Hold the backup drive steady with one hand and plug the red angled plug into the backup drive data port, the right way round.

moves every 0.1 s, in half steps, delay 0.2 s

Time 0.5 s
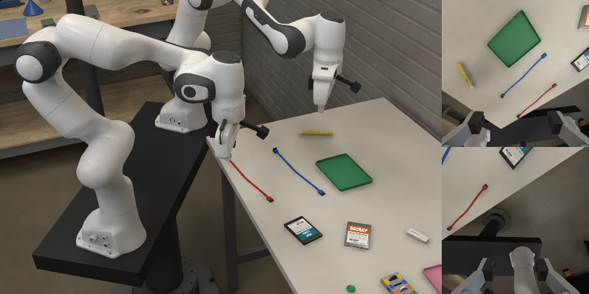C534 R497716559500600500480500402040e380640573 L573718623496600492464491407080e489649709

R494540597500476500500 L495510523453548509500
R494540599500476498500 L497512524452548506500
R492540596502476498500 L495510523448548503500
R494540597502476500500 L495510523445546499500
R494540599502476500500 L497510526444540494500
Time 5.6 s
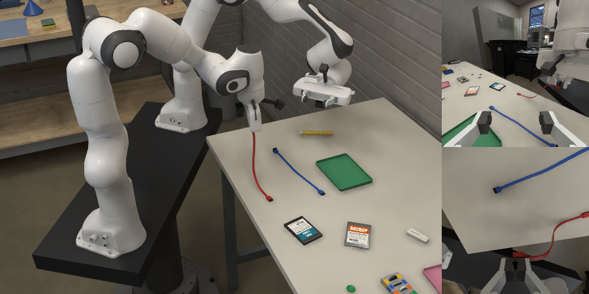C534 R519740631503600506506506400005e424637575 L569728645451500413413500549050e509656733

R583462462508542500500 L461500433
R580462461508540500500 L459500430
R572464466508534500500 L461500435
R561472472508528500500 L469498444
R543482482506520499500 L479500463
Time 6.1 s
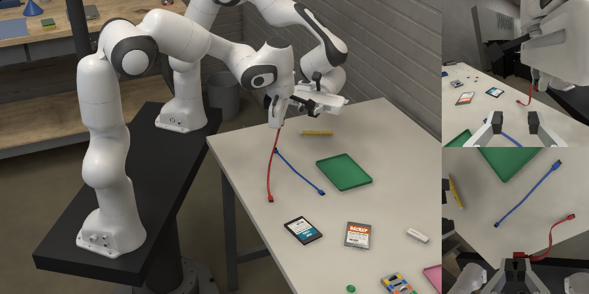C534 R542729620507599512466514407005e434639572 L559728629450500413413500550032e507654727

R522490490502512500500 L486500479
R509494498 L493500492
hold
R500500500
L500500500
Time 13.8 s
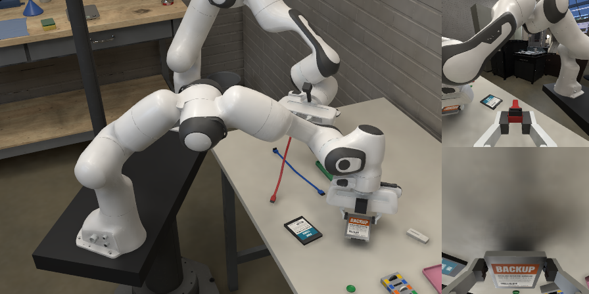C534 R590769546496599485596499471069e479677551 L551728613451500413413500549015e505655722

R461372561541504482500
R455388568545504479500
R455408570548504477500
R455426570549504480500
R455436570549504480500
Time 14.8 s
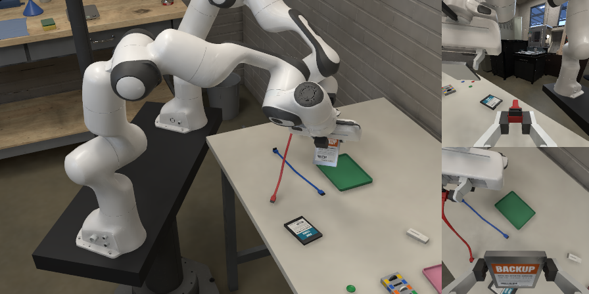C534 R568718579533577555591491459069e439641555 L551728613451500413413500549015e505655722

R453436568549500480500
R453436568549500480500
R455436568549500482500e450498563
R458444565549500482500e456502552
R461456559544498483500
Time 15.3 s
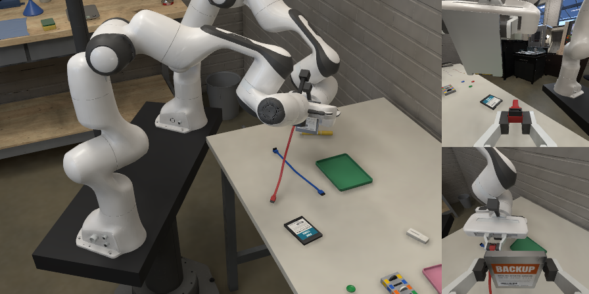C534 R556701598546539580588495452069e423636572 L551728613451500413413500549015e505655722

R470478545536498485500
R480502535525500489500
R491522523513500495500
R500530512506498499500
R503524505
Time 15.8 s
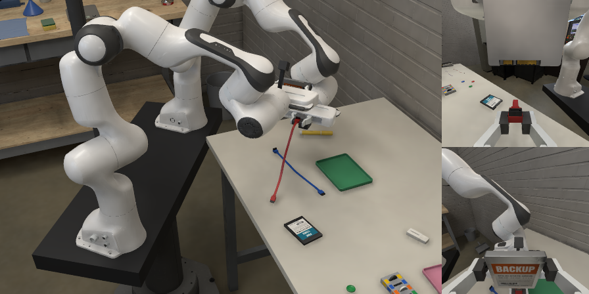C534 R546692612549503587587499451069e416636581 L551728613451500413413500549015e505655722

R502514502
R500506502
R500502500
hold
hold
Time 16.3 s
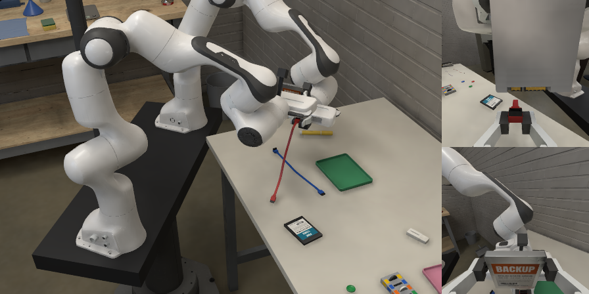C534 R546698614548500588588500452069e419636577 L551728613451500413413500549015e505655722

hold
L498492500
L498484500502500500500
L498478500
L498478498
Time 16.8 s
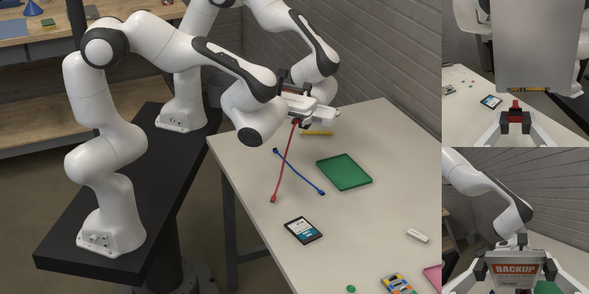C534 R546698614548500588588500452069e419636577 L550727613451500413413500549015e505654722

L498482498
L498484498
L498486498
L498484498
L499480496
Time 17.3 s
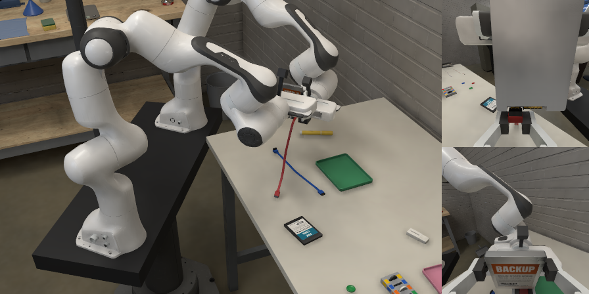C534 R546697614548500588588500452069e419636577 L550722613451501413413499549015e502652722

L497478495
L497480495
L497482495
hold
L497486495
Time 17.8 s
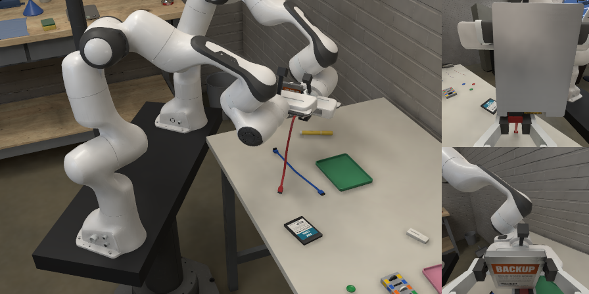C534 R546696614548499588588499452069e419636578 L550719613451501413413499549015e501651723

hold
L496490497
L496498497
L498508500
L500510500
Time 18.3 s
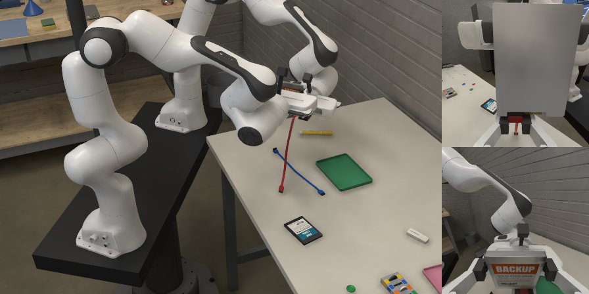C534 R546696614548499588588499452069e419636578 L550719613451501413413499549015e501651723

L500510502500500500500
L500508502
hold
hold
hold
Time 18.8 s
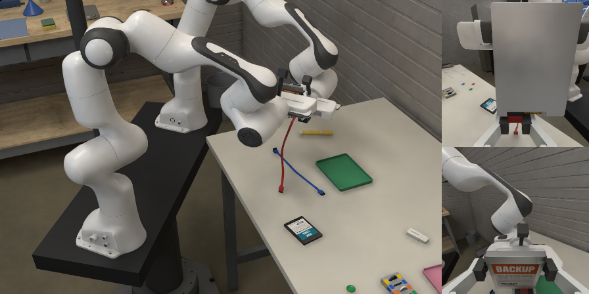C534 R546698614548500588588500452069e419636577 L550721613451500413413499549015e502652722

hold
hold
hold
hold
hold
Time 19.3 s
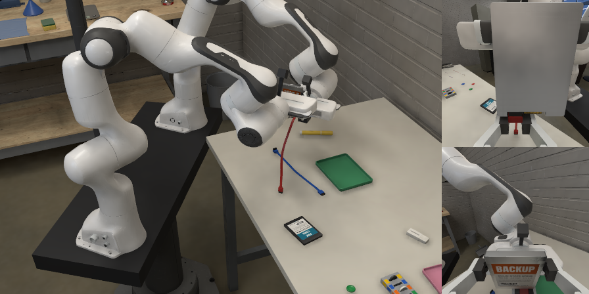C534 R546698614548500588588500452069e419636577 L550721613451500413413499549015e502652722

L502504500500500500521
hold
hold
L500504502502500500500
hold
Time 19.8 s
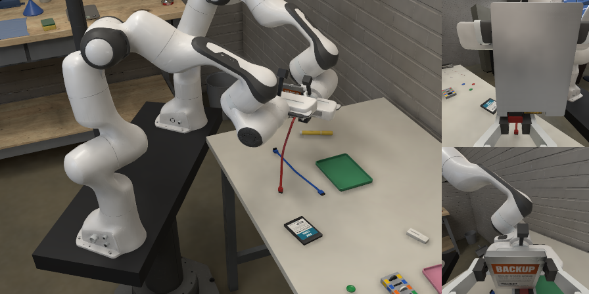C534 R546698614548500588588500452069e419636577 L550721613451500413413500549023e502652722

hold
hold
L505500507
L509500514
L518500530
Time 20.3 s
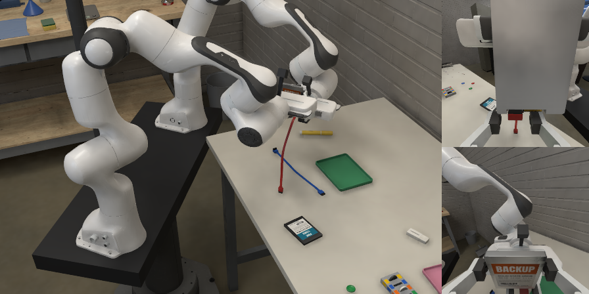C534 R546698614548500588588500452069e419636577 L550722613451501413413499549036e502652722

L527500547
R503502495496500501500 L537500565
R509506486491500504500 L543500576
R517514467481500512500 L542500574
R526522446470500518500 L538500563
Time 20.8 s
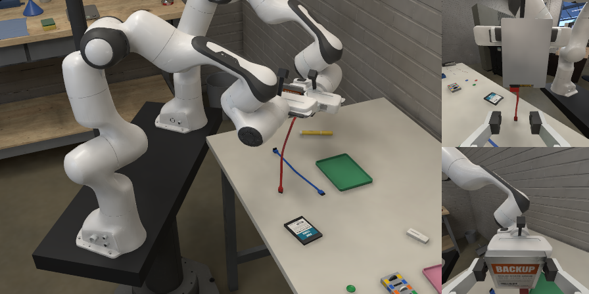C534 R547698613548502588588500452069e419636577 L557722625451501413413499549036e502651726

R536528428458500524500 L526500544
R542534415451500529500 L517500528
R546536407446502532500 L507500514
R547536404444502531500
R546532407447502530500
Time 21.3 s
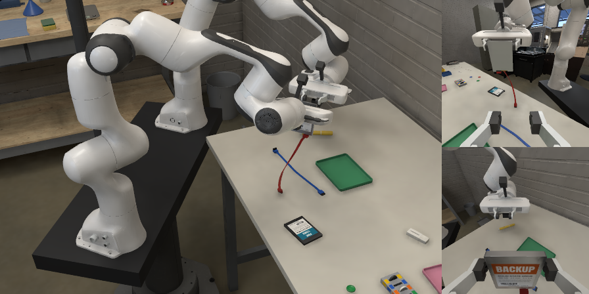C534 R556706595543542580588502452069e425636571 L565722639451501413413499549036e504652731

R545530409447502528500
R545532411447502528500e555524450 L500500500
R545534409447500530500e564532458
R544536407444500531500
R543536403444502531500
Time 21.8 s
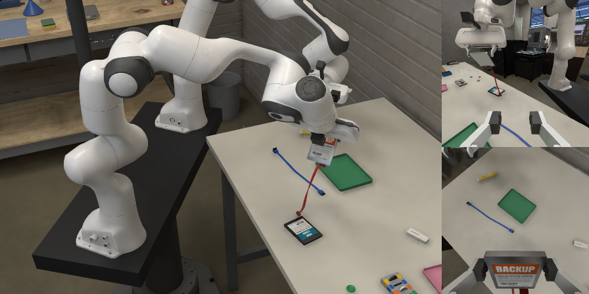C534 R568714569525585547587502450069e438641555 L565722639451501413413499549036e504652731

R542536407445502529500
R541536411447502530500
R536540428454500525500
R529548449465500519500
R523564478477500512500
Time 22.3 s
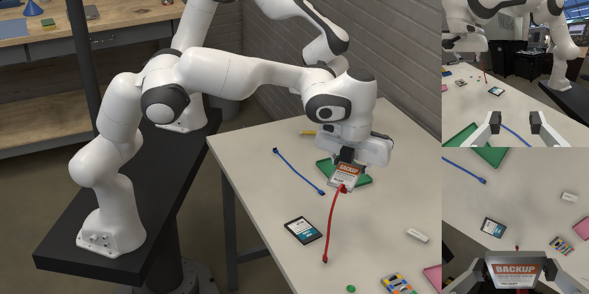C534 R580724543499600500585501448069e459654547 L565722639451501413413499549036e504652731

R516580501489500506500
R513592517495498503500
R510596520
R510600522
R510600520 L500500500
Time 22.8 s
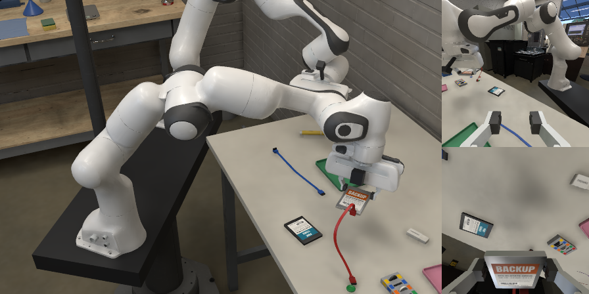C534 R586744540490599486585501448069e472667548 L565722639451501413413499549036e504652731

R512596521
R510590519
R509572514
R506554511
R502536509
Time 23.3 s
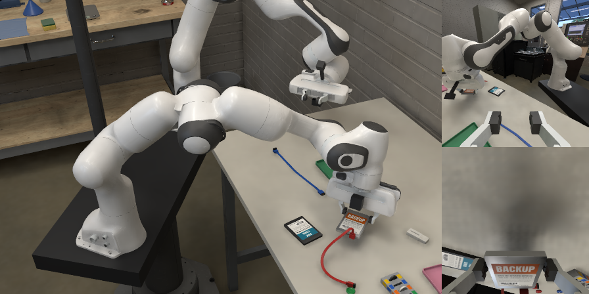C534 R588770545490599486585501448069e479678548 L565722639451501413413499549036e504652731

R501526504
R500518500
R500512500
R500504500
R500502500
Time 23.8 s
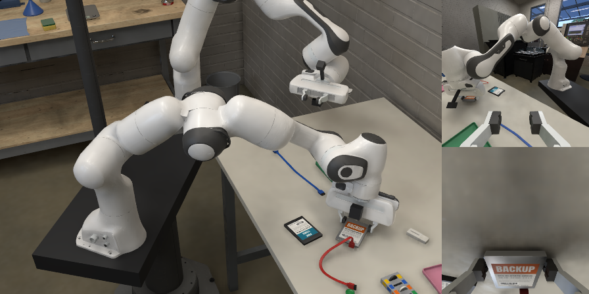C534 R589779546491599486586501448069e482683549 L565722639451501413413499549036e504652731

hold
hold
hold
hold
hold
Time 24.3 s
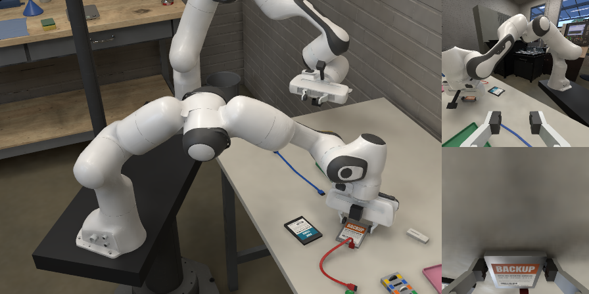C534 R589779546491599486586501448069e482684549 L565722639451501413413499549036e504652731

R500500500500500500511
hold
hold
hold
hold
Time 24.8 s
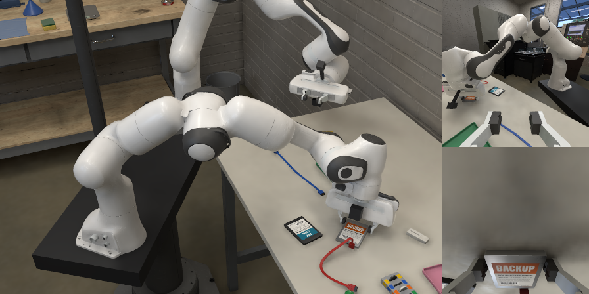C534 R589779546491599486586501448080e482684549 L565722639451501413413499549036e504652731

R500492500
R502480502
R503456505
R505432507
R508410510
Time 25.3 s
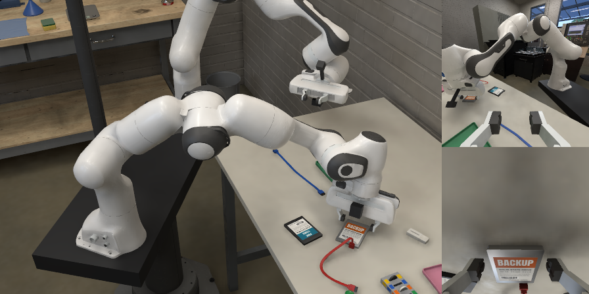C534 R589776547491599486586501448080e482683549 L565722639451501413413499549036e504652731

R508400512
R507404514
R506412511
R504436509
R503460505
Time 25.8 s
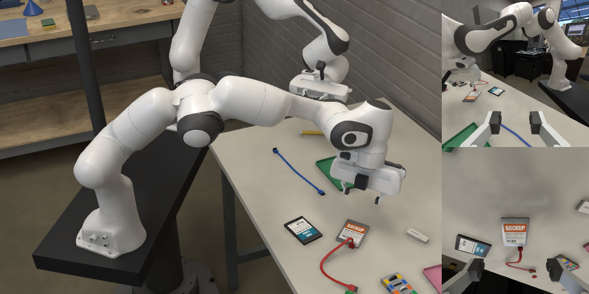C534 R591749550491599486586501448080e478674552 L565722639451501413413499549036e504652731

R502482502
R500494500
hold
hold
hold
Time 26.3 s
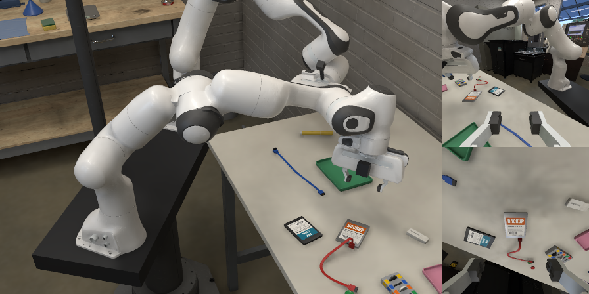C534 R592743551491599486586501448080e478673553 L565722639451501413413499549036e504652731

hold
hold
hold
hold
hold
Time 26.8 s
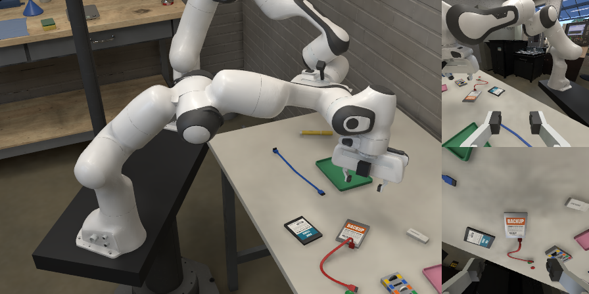C534 R592743551491599486586501448080e478674553 L565722639451501413413499549036e504652731

hold
hold
hold
hold
hold
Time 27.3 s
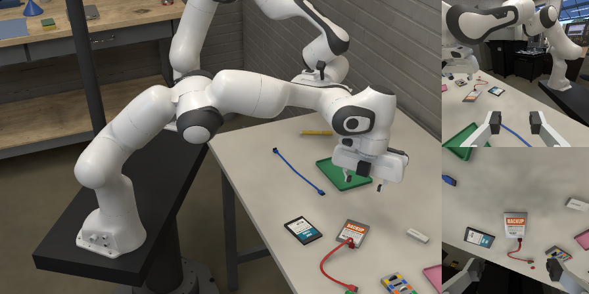C534 R592743551491599486586501448080e478674553 L565722639451501413413499549036e504652731

hold
hold
hold
